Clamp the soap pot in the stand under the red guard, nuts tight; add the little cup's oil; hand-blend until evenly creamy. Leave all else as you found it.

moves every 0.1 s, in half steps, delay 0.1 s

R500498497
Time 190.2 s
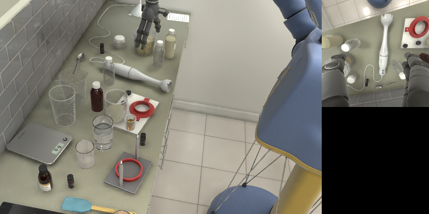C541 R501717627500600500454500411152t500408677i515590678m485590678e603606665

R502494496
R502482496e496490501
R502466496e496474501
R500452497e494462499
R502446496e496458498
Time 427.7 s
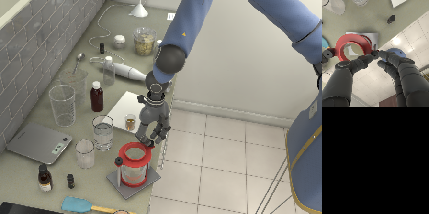C541 R508732469500600499573500569011t500483677i515516678m485516678e556588551

R503496497500400500500t500506500i500499500m500494500e506474475
R500500497500414500500t500505500i500498499m500495500
R501504494500452500500t500501499i500496498m500499499e496502495
R502508496500500500500t500502498i500493497m500499498e484538525
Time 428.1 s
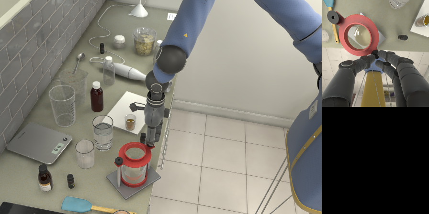C541 R508732469501600499511500599001t500489677i515516680m485510678e558582546

R500506497498548501500t500504497i500490496m500498498e481552541
R500506497498582501500t500506497i500489496m500496498
R500504497500600500500i500489497
R502504499500604500500
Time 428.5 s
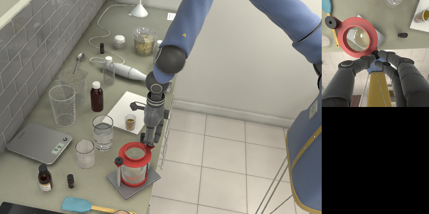C541 R508732469500600499535501594000t500489676i515516679m485507676e556589552

R500504500500604500500m500499500e489538522
R501504502500604500500
R503504503499604498500e489536519
R503506503499604498500
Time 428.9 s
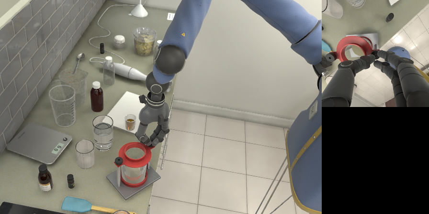C541 R508732469499600499589501546000t500488676i515515679m485505676e554595556

R504506505502604499500
R505506506502604499500e489536514
R507506505502604499500e490532513
R508506504500604497500e490534513
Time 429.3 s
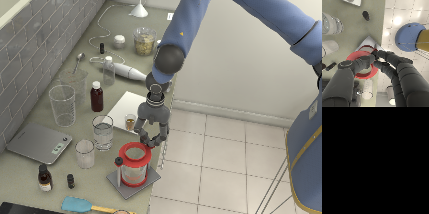C541 R507732469498600499597501474000t500488676i515514679m485505676e552601560

R510506502500600497500e494518505
R508506501500596497500e495514504
R510504500502594499500
R510504500500598497500
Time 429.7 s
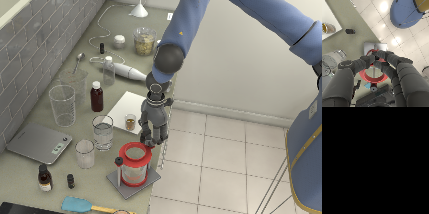C541 R507732470498600500556501417000t500488676i515513679m485505676e551604561

R509504498500602497500e490534510
R507504499500604497500e491530508
R509504498502602499500
R507506497500602500500e490534510
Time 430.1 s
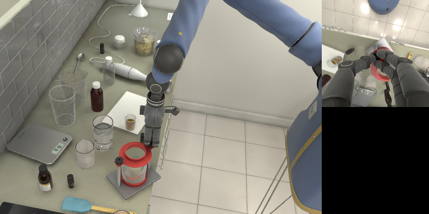C541 R508732470499600500489500401000t500489676i515513679m485505676e550609563

R506504498500600500500e493532511
R503504497499568498500
R503504497
hold
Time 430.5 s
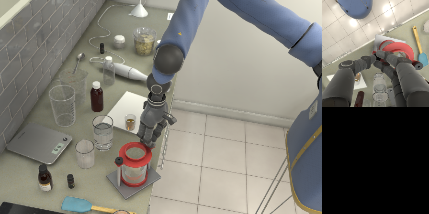C541 R508732470499600501432500427000t500490675i515511678m485505675e549614564

hold
R504498499t500504499i500495498m500501501e502494499
R504494499500496500500t500499500i500499499m500505502e506480495
R502494499500462500500t500494501i500504500m500509503e507476492
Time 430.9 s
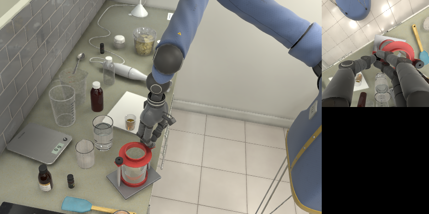C541 R509732470500600500431500428000t500491675i515511678m485505675e549613564

R502494499500424500500t500491501i500506500m500511502
R500496500500404500500m500510502e505480493
R500498497500400500500
R500498497500398500500i500501500e505478491
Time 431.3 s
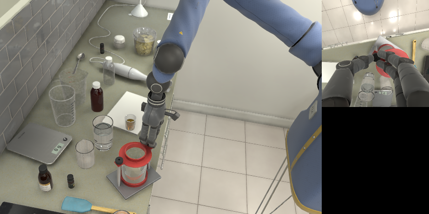C541 R508732470500600500470500405009t500484676i515515678m485514677e551608563

R500498497500398500500
R500498497501400502500e506476488
R502498496500400500500m500499500
R500496497500398500500m500499500e506476485
